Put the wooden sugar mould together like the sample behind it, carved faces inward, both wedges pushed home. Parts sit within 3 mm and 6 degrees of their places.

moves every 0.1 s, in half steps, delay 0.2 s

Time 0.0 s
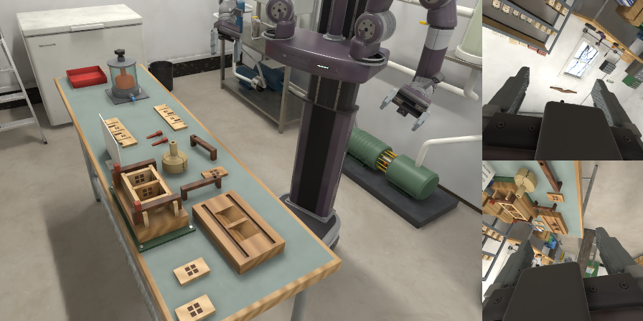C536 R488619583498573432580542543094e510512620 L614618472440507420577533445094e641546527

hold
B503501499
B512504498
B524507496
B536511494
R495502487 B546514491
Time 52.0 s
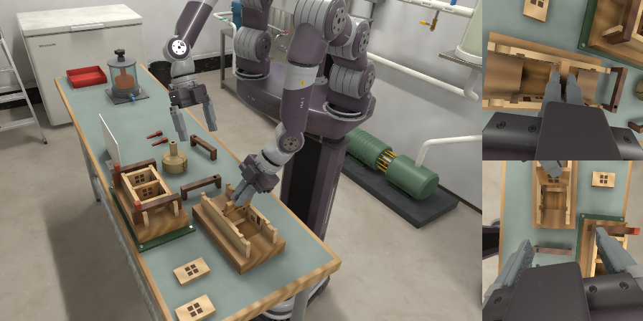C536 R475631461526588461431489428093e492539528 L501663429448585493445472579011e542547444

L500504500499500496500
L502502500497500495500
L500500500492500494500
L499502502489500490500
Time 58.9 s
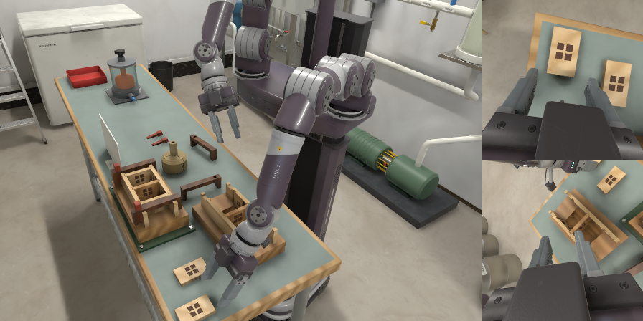C536 R496626448529575441406534498036e500536528 L489688374455585473447500585072e537583424

L488520493
L493508498
L498502500498500500460
L500498502500500500460
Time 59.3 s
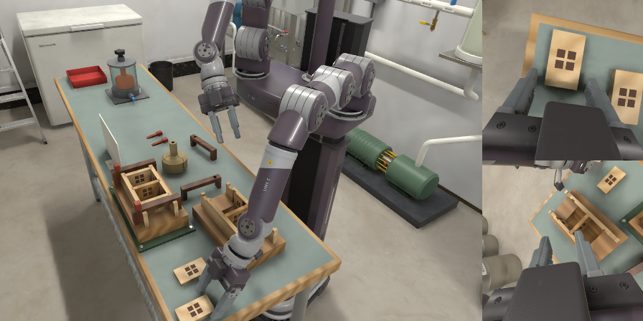C536 R496626448529575441406534498036e500536528 L486694372455585472447500585072e536590424

L500498502500500500460
L500498502500500500490
L500496502500500500490
L500484502500500500490
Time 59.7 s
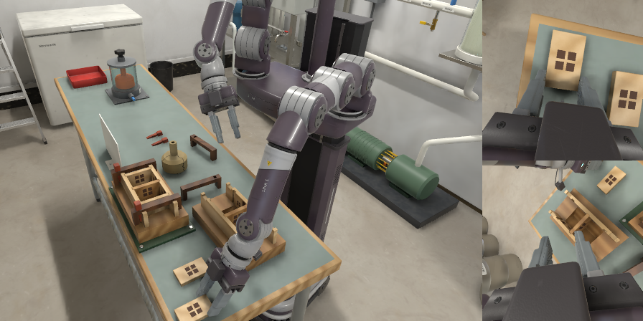C536 R496626448529575441406534498036e500536528 L486694372455585472447500585049e536590424

L501468504498502500500
L503444514498512500500
L506426523496524501500
L511430536492540502500
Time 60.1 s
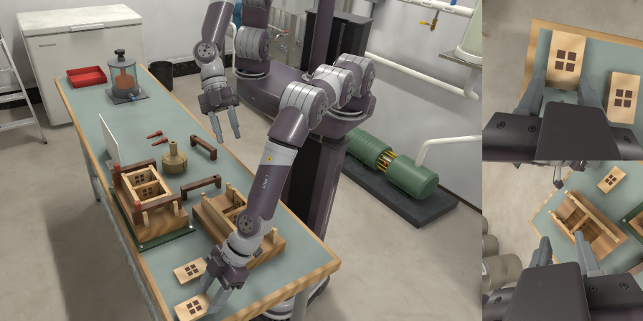C536 R496626448529575441406534498036e500536528 L485688372454584472449501586049e536585425

L514448548490552502500
L515460552487558505500
L513464552487560505500
L512464551485558508500
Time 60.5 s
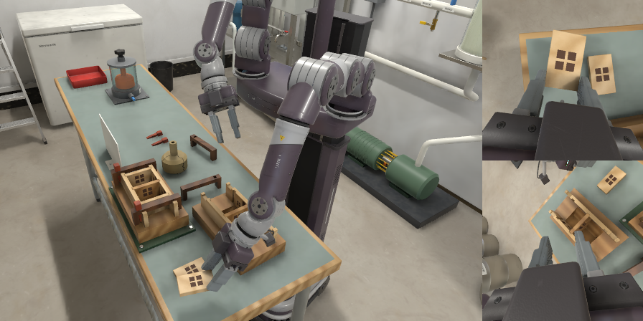C536 R496626448529575441406534497036e500536528 L488675382444581485486509599049e541573425

L513462552484558510500
L513462552480556513500
L513462552481556515500
L512462551479556517500
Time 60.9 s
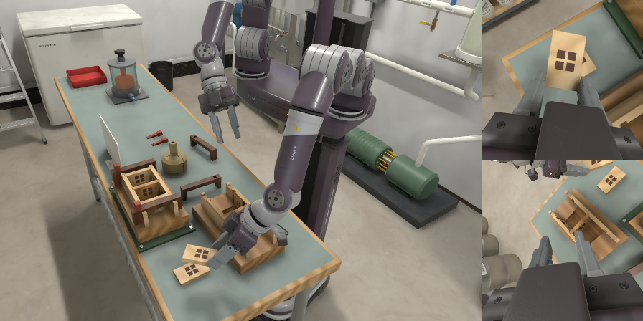C536 R496626448529575441406534497036e500536528 L490668392435576499524522594049e545566425

L514464550479554517500
L515464552478554520500
L515460552477552522500
L514462550477550524500
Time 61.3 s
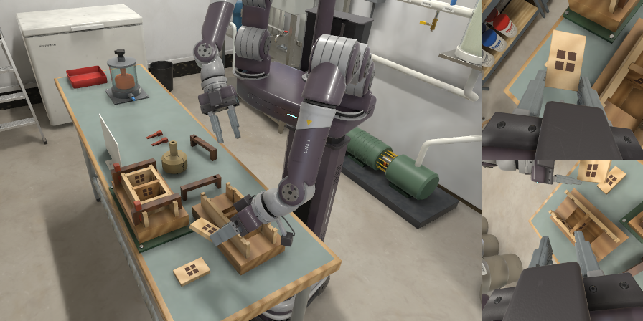C536 R496626448529575441406534497036e500536528 L493661401429570512551538577049e549562425

L514462550476550526500
L514460550474548529500
L515460552475546531500
L515460552475544533500
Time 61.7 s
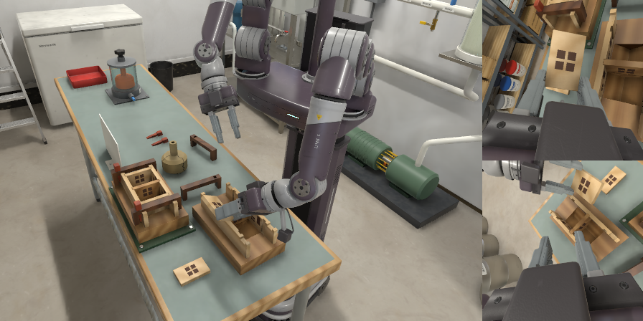C536 R496626448529575441406534497036e500536528 L496654411424560526564561547049e553559426

L514462550475544533500
L516462550474542535500
L516462550474540537500
L513464544477534534500
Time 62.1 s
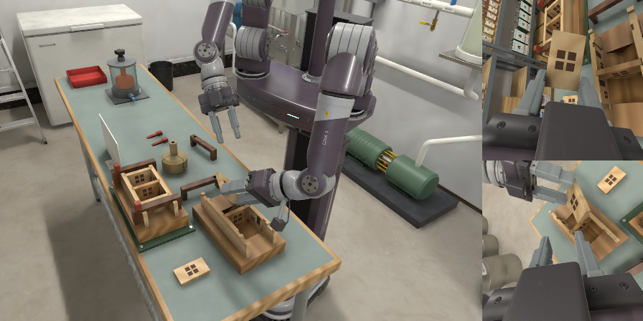C536 R496626448529575441406534497036e500536528 L499646420422548539557581514049e556557426

L511470538480526529500
L509476531483520525500
L508480525488516519500
L504488516495510512500
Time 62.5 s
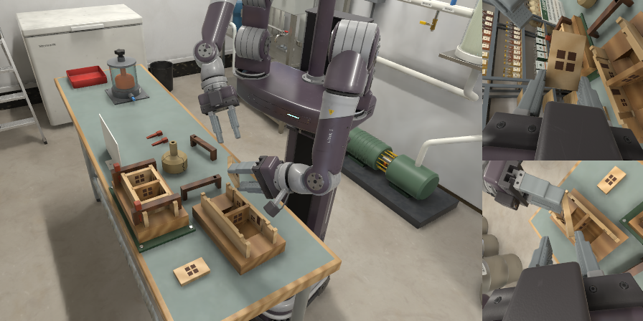C536 R496626448529575441406534498036e500536528 L501640428421538548539592491049e557555427

L501494506
hold
hold
R503508495502500500500
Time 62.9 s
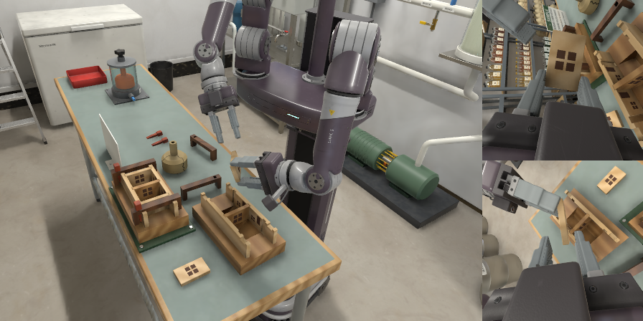C536 R496626448529575441406534498036e500536528 L501638430421535551533593487049e557556427

R507520486502502500500
R512532474
R515540470
R512536474
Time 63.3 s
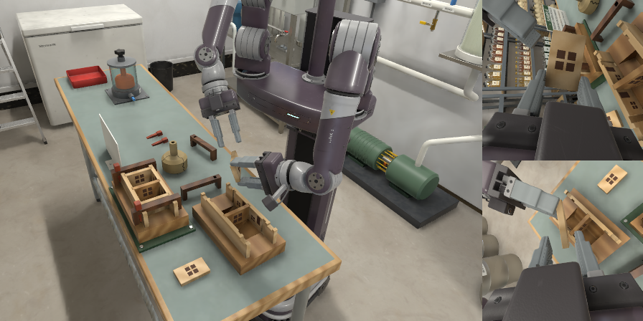C536 R498631443528576441406534499036e499539524 L501639430421535551534593487049e557556427

R508524484
R505512495 L501498504
hold
hold
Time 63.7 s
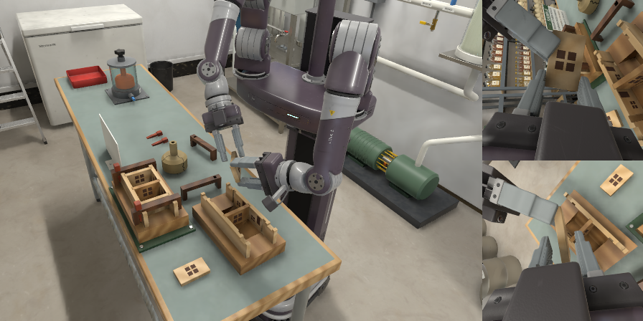C536 R499636440528576441406534499036e499543519 L501639430421535551533593487049e557556427

R500496502
R500498502500500500464
hold
hold
hold
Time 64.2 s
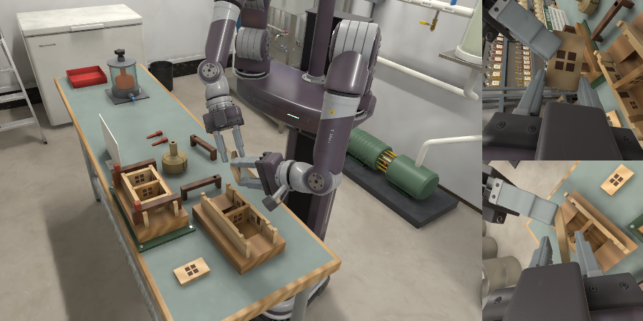C536 R499636440528576441406534499021e499543519 L501639430421535551533593487049e557556427

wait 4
R499496502
hold
hold
hold
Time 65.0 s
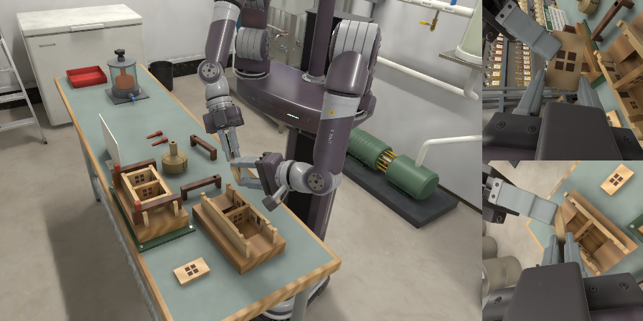C536 R499636440528576442406534499010e499543519 L501639430421535551533593487049e557556427

L501498504498500500513
hold
hold
hold
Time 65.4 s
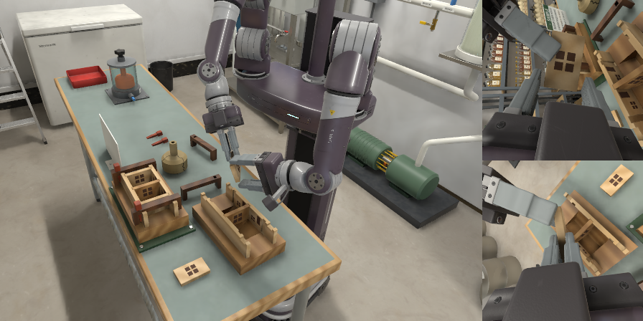C536 R499636440528576441406534499010e499543519 L501639430421535551533593487062e557556427

L504498499
L509494496
L520488489
L535480481
R501500504502504501500 L540472478
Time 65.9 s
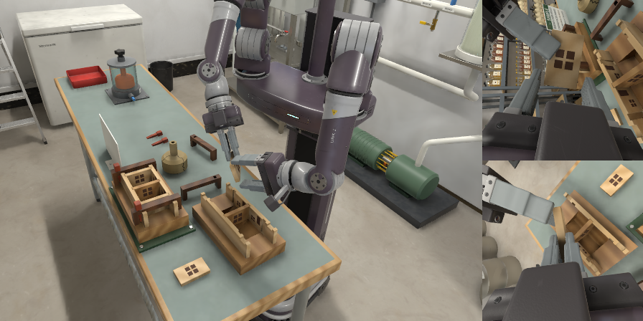C536 R499636440528576441406534499010e499543519 L504637428421535550533593487062e559555426

R499504506506510501500 L538462478
R495510512511518502500 L529462485
R490518517517530504500 L517470492
R487522522522542505500 L506482499
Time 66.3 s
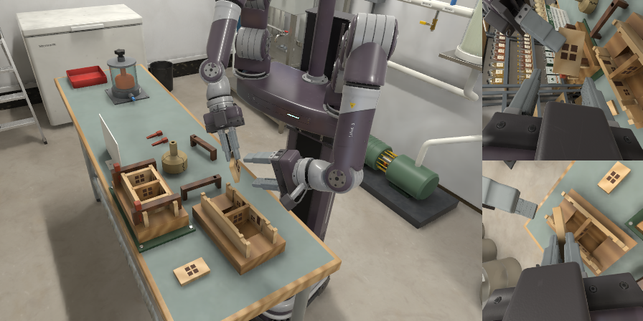C536 R498637441522579443406533510010e500542519 L512630423421535550533593487062e565551427

R487528524524550505500
R487528524520554506500
R485528524514556509500
R485528524504558509500
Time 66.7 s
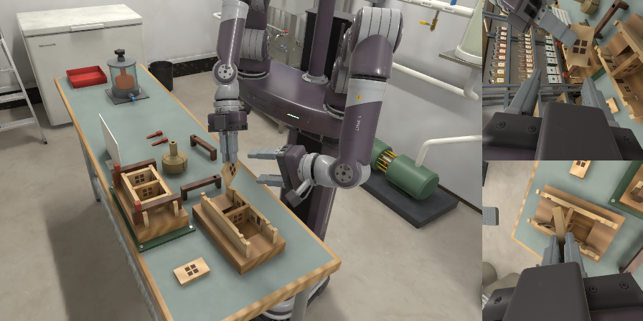C536 R496643445503587451414527543010e503538514 L512629423421535550533593487062e566550428

R485530524494558508500
R485540524485550508500
R489556521485540506500
R493560514488526503500
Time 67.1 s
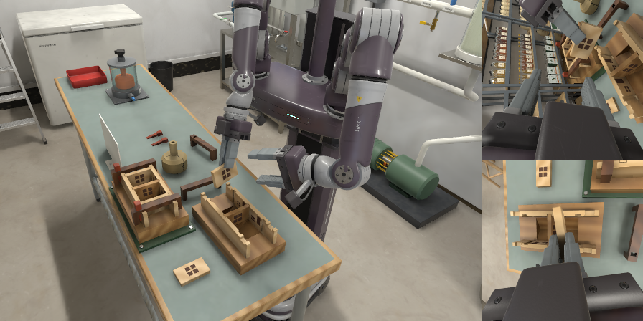C536 R492651449477585453439525575010e508544515 L512629423421535551533593487062e566550428

R498548507494512501500 L498498500
R499528504
R501510504
hold
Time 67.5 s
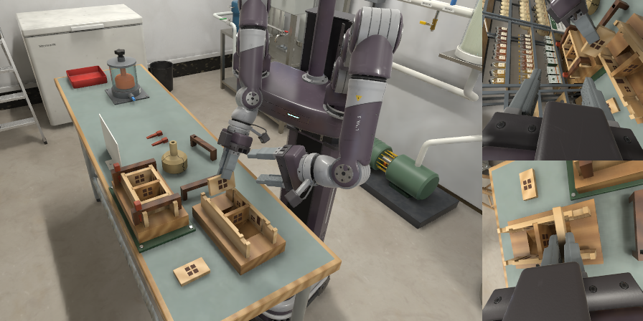C536 R492660450472583452445527579010e510555516 L512629422421535551533593487062e566550428

hold
hold
R500502502498500500500
R500506502
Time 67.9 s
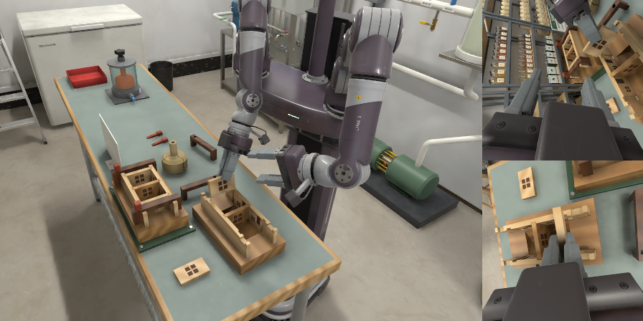C536 R492660450472583452445527579010e510555516 L512629423421535551533593487062e566550428

R501508504498500500500
R501508506
R501508504
R501508504498500500500
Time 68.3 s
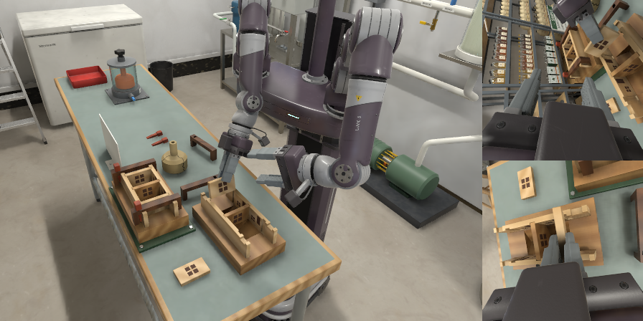C536 R492662450472583451445528579010e510557516 L512629423421535551533593487062e566550428

R501506504
R503502503
R503502505
R503502505501500498500
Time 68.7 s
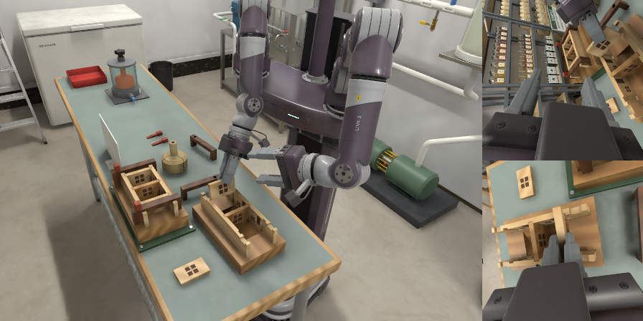C536 R492664450472582450445528579010e511559516 L512629423421535551533593487062e566550428

R501502504
R497504505504500499500
R497504505509500502500
R498502500512500507500
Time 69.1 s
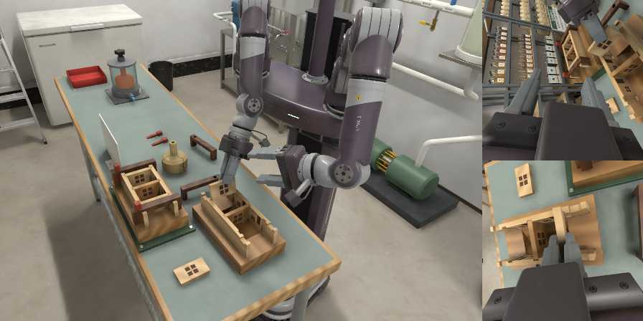C536 R492664451473583452445528579010e510558516 L512629423421535551533593487062e566550428

R500504498514500509500
R501504498516498508500
R501504498516498508500
R502506500514500509500
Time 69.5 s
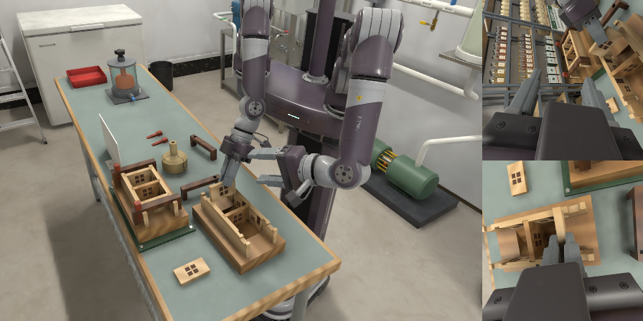C536 R493665450468586460444517581010e512556506 L512629423421535550533593487062e566550428

R502506500513500509500
R502506500511500510500
R502506500511500510500
R502506500
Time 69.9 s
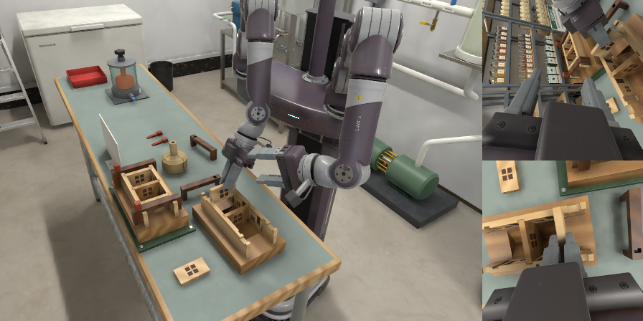C536 R493667449462587470443503582010e514556499 L512629423421535551533593487062e566549428

R500508502
R500508502
R500510502
R500510502
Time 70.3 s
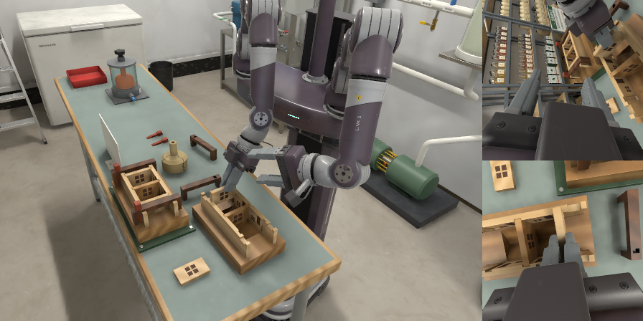C536 R493669448461587472443501582010e515557496 L512629423421535551533593487062e566549428

R500510502
R500510502
R500510502
R500510502
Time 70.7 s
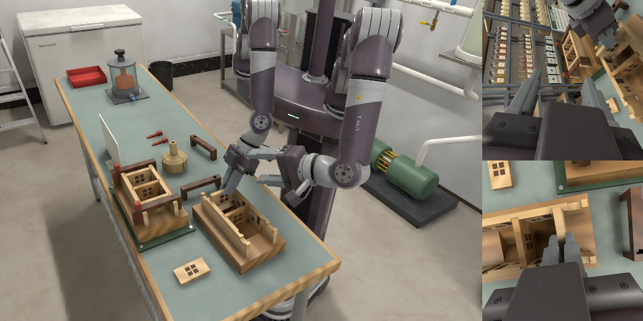C536 R493672448460587472443501582010e515560495 L512629423421535551533593487062e566549428

R501510504
R501510504
R499510502
R499510502
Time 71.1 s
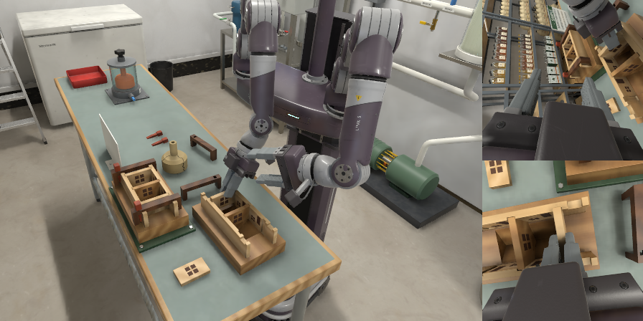C536 R493674448461587472443501582010e515562495 L512629423421535551533593487062e566549428

R501508504
R501508504
hold
hold
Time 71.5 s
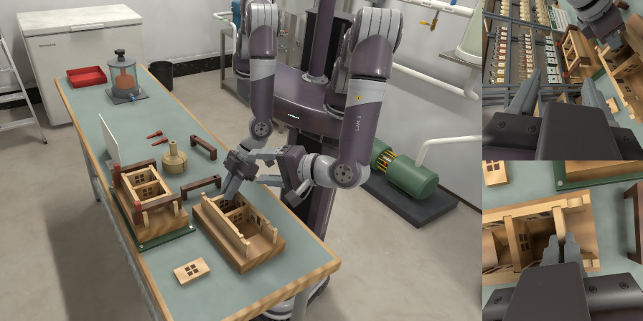C536 R493676448461587472443501582010e515564494 L512629423421535551533593487062e566549428

hold
R500498502
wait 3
R499498502500500500515 L499502502502496493510
L494508499507492488500
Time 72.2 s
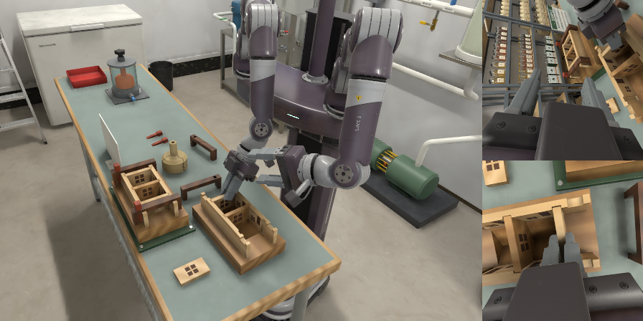C536 R493676448460587472443501582010e515564494 L512629423421535551533593487062e566549428

L487518497515482478500
R501498504 L482526494521474468500
R501492504 L481530490524466463500
R503484505 L481532488526462463500
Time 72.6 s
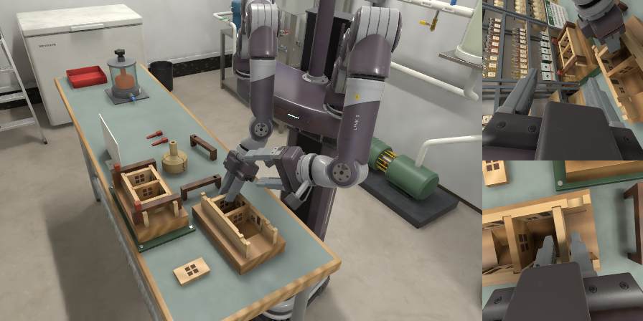C536 R493676448460587472443501582025e515563494 L510632422421541546545589498072e564549429

R506466507 L479534489528460462500
R508448506 L479534489528458464500
R506440507 L479534489527456467500
R504442507 L481534488525452469500
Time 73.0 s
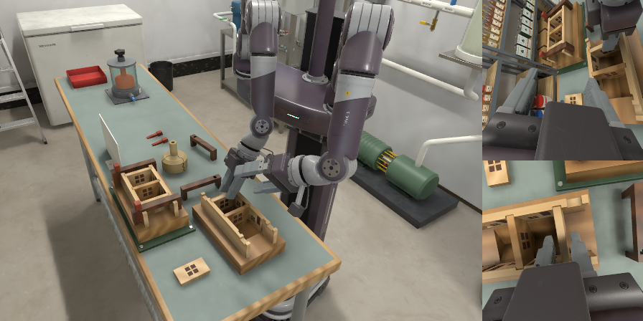C536 R494671449461587472443501582025e516558496 L506639419423553535563572530072e561548430

R501454506 L481534488524452472500
R501470504 L481536488524450472500
R500486502 L480536486523450474500
L480536486523448476500
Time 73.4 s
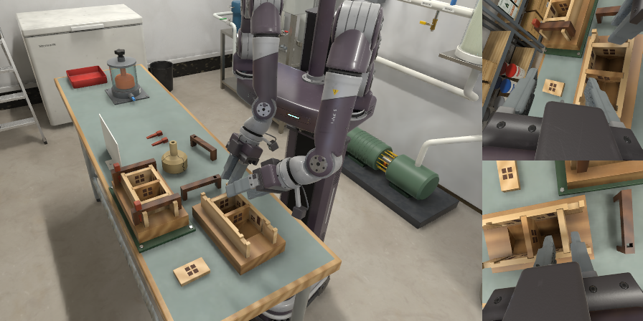C536 R495661450461587472443501582025e516550500 L502647416426564521560549563072e556548432

L481536488522446480500
L481538488520446481500
L481538488519446483500
L483540488519444485500
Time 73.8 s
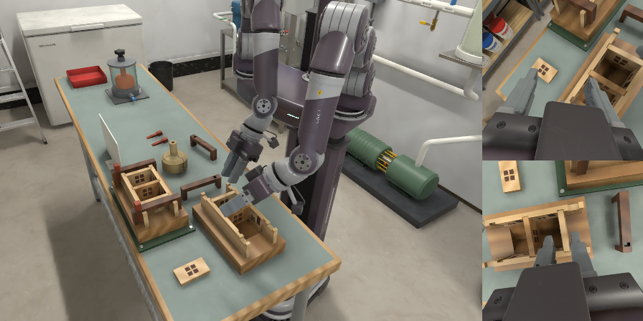C536 R495660450461587472443501582025e516550500 L497655412432573505536527589072e549550434

L483540488517442486500
L483540488516442488500
L481544488516442490500
L483546488514442490500
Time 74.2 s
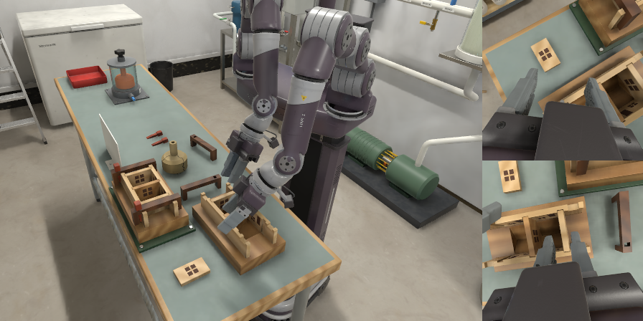C536 R495660450460587472443501582025e516550500 L493665409443581489494510599072e541554436

L483544490511444493500
L486540491509450496500
L490532494505462497500
L493520496502476500500
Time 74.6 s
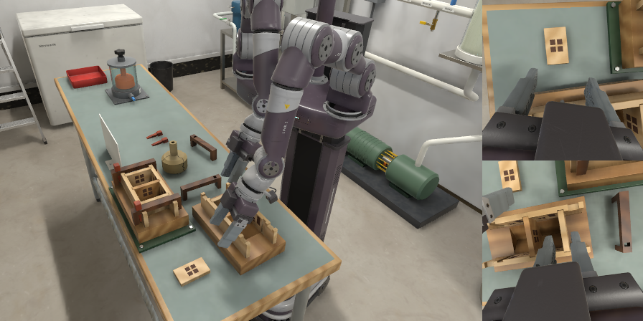C536 R495660450461587472443501582025e516550500 L490674406453585477459502591072e533561439

L498508499500488500500
hold
L500498502
hold
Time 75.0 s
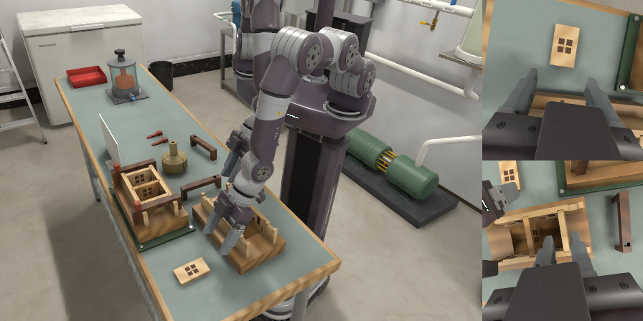C536 R495660450461587472443501582025e516550500 L488678405458586472445500584072e531564440

L499500502
L494506499
L489518497
L481536488
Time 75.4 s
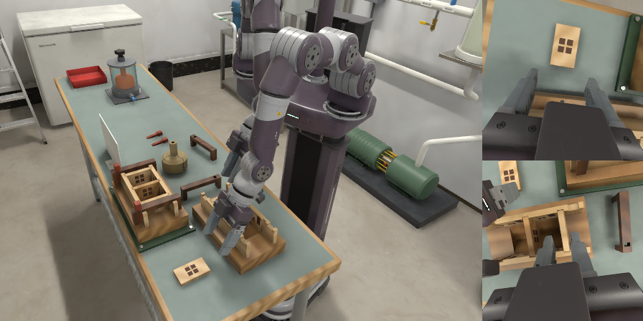C536 R495660450461587472443501582025e516550500 L488679405458586472445500584072e530565440

L474550486
L472552484
L474544486
L483534490
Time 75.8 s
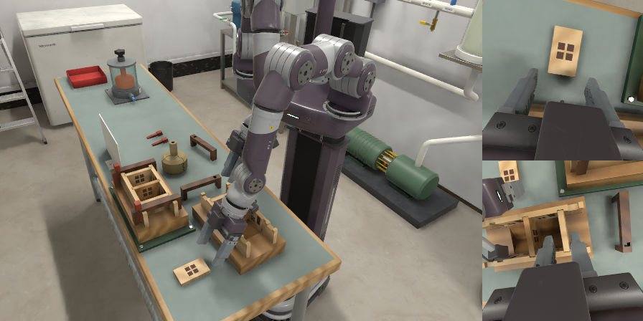C536 R495660450461587472443501582025e516550500 L482690401458586473446500584072e527575438

L488522495
L493508498
L498502500498500500460
L500498502500500500460
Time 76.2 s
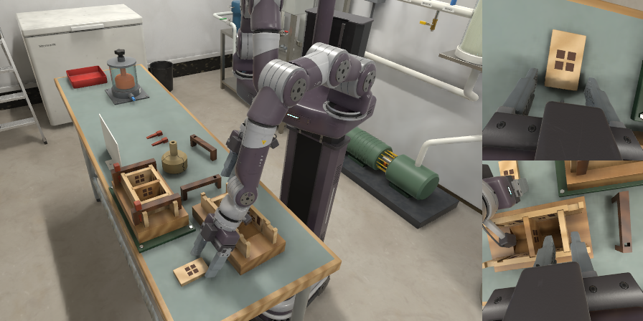C536 R495660450461587472443501582025e516550500 L480694400458586472445500584072e525581437

L500498502500500500460
L500496502500500500490
L500494502500500500490
L500484502500500500490
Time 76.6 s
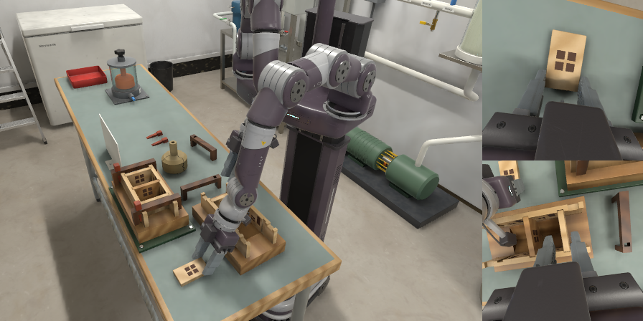C536 R495660450461587472443501582025e516550500 L480694400458586472445500584049e525581437

L500468502498500500500
L507440504496506501500
L516418506492516500500
L529410508485532497500
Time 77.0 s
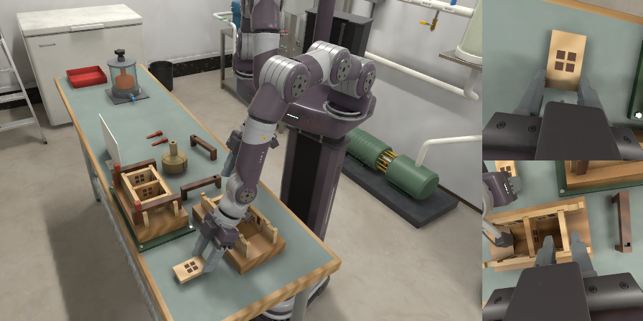C536 R495660450461588472443501582025e516550500 L480688400457586472447501585049e527575437

L542418511479546497500
L548430513472552496500
L550442513470552497500
L550450513468552497500
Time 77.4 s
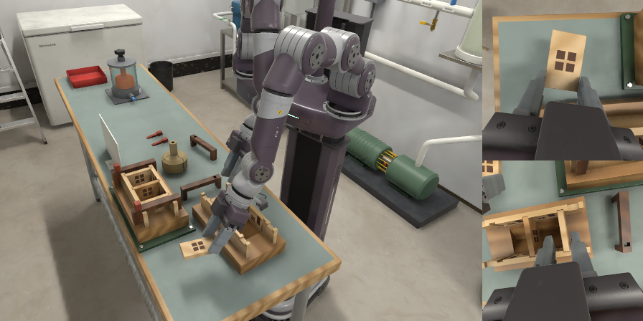C536 R495660450461587472443501582025e516550500 L488671401451582473473515595049e535560439

R500498502500498500510 L550456513468552497500
R506494499500492498500 L548458513467552498500
R513486495499486496500e499496504 L548460513467550498500e543470492
R526476488499474494500 L548462513465550498500
